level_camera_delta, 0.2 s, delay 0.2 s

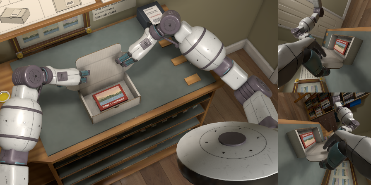R -13 1248 936, -49 82 29, -62 -9 -78, 51, tips 20 22 153, 30 93 154, 6 94 154. L -231 1244 822, 3 81 58, -99 9 -8, 52, tips 20 -22 153, 30 -93 154, 6 -94 155. Base. Camera 2261, 3 85 52, 100 -3 0

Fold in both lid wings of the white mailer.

R499505486492534495499t502501500i500501500m500499500 L513505494492467495498t502498500i500500500m500501500 B500500500
